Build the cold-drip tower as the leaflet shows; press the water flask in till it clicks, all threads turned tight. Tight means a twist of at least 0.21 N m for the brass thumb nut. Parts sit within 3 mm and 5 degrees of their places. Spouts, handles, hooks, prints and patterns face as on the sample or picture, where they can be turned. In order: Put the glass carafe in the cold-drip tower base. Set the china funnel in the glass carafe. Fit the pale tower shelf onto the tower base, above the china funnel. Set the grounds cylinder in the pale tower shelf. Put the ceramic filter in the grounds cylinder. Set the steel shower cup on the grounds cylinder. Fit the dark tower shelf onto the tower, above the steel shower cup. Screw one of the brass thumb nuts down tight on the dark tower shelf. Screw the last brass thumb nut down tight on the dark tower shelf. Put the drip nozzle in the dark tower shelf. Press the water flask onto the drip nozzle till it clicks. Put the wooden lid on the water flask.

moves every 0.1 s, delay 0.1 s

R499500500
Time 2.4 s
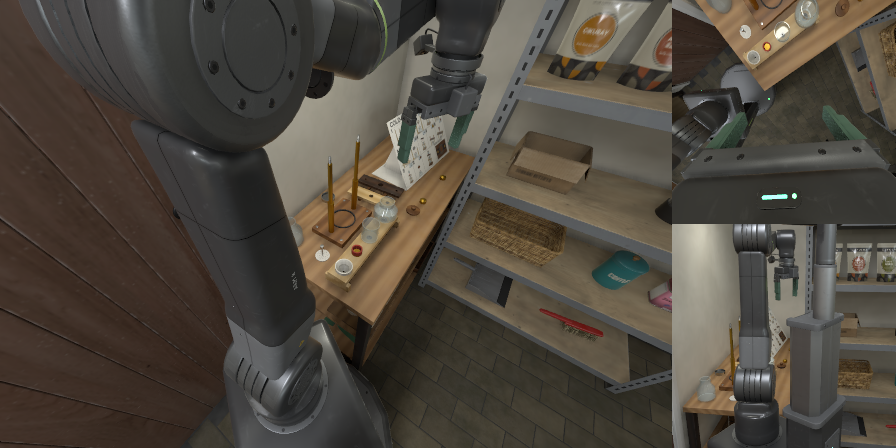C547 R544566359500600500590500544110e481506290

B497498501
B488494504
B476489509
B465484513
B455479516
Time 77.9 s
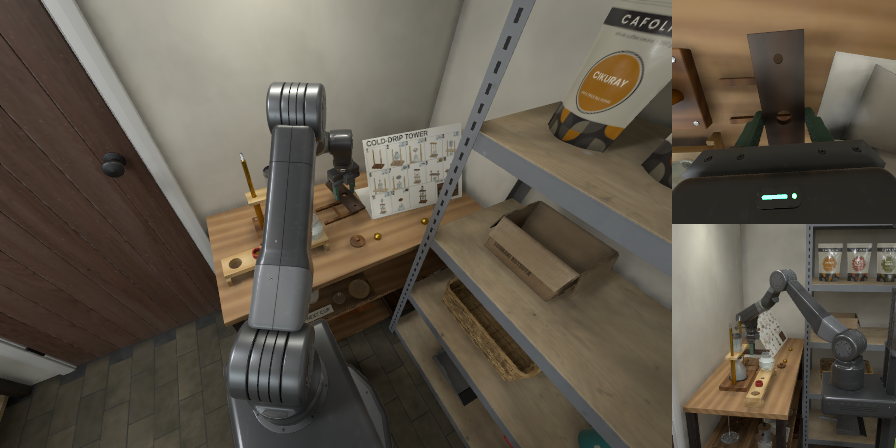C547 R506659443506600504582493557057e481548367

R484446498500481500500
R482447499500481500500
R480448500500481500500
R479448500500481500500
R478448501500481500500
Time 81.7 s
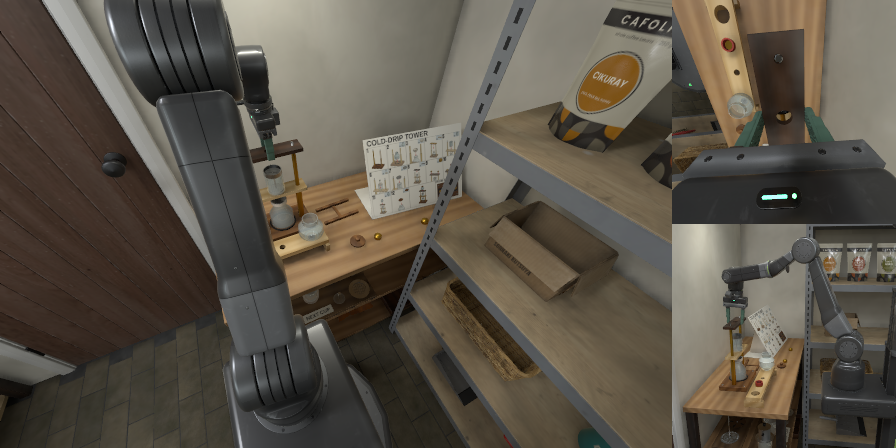C547 R449603419497600506457493590057e461517328

hold
hold
hold
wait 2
R501488499
R502478498500501499500
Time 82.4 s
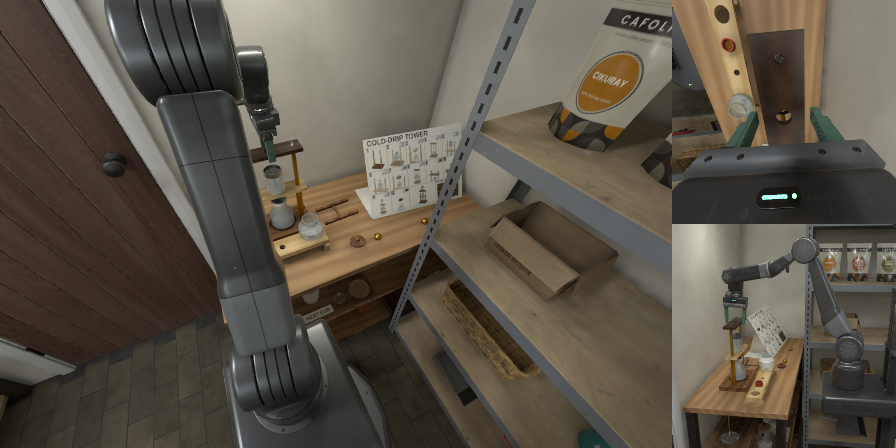C547 R449603419497600506457493590074e462517327

R507475495
R513479490500502501500
R525489483501504502500
R536500477501505502500
R544506474501506502500
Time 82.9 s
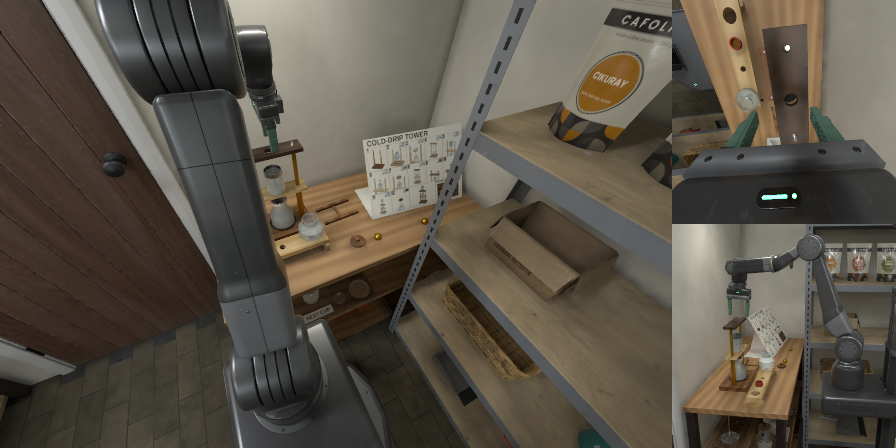C547 R457594414496600507461492592074e467513319

R547509474500507503473
R546517479499507502500
R543526486498507501500
R540536492497507501500
R538541495498506500500
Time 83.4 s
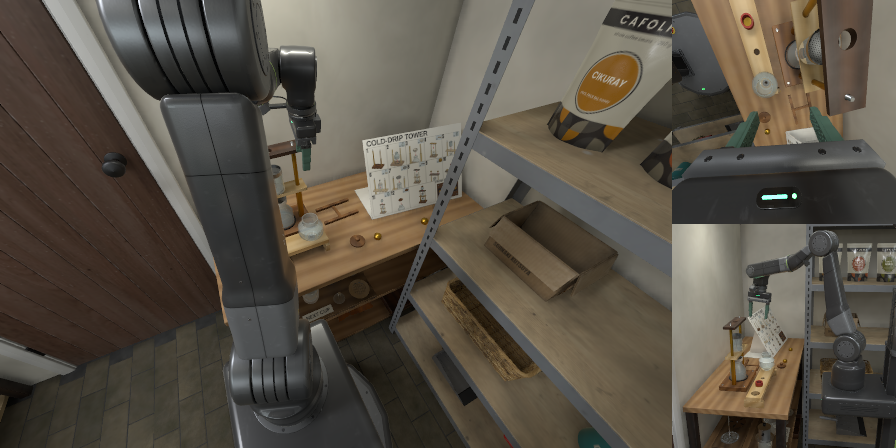C547 R481604405492599507473492596052e474512316

R536542497498506499500
R535543498498507499500
R535544499498507499500
R535543499498506498500
R535542498498506498500
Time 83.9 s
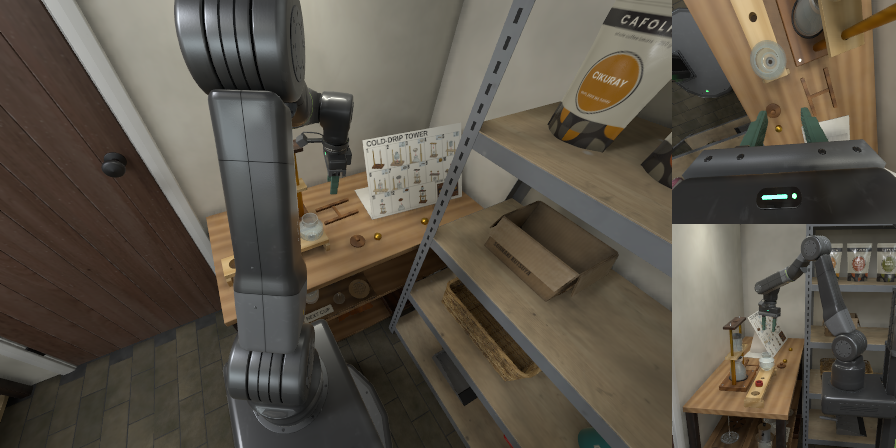C547 R500627404494600503485496599047e481518330

R536542499498506498500
R537542499499507498500
R536542499499507498500
R536542499499507498500
R536541500500506498500
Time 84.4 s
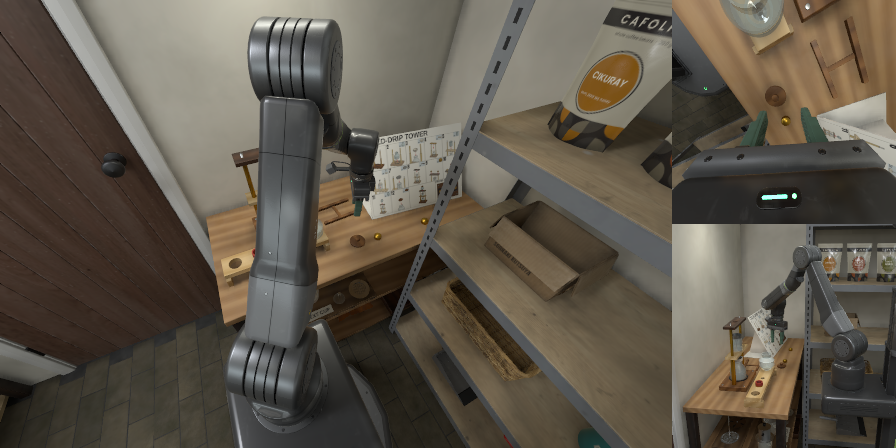C547 R520651404497600500497500600047e492529346

R535540499500506498500
R533538499500506498500
R526531499500505498500
R518520499500503498500
R509509499
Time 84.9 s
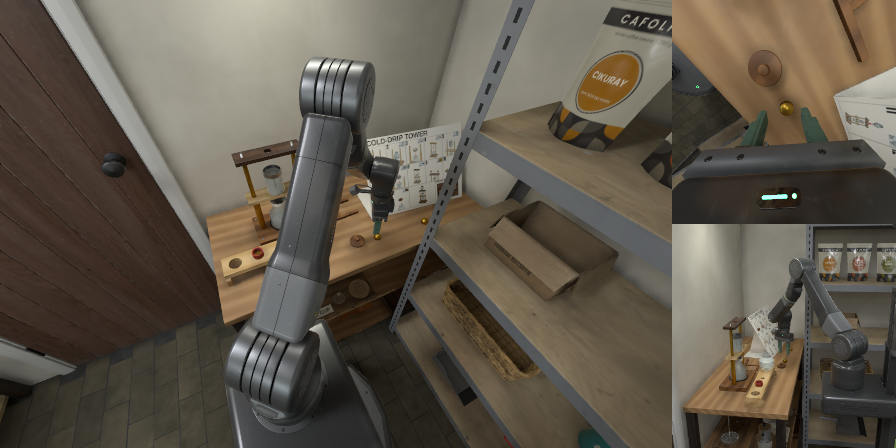C547 R536670404499600500507500600047e502541356

hold
hold
R499499499
R499500500500501500500
R499505500
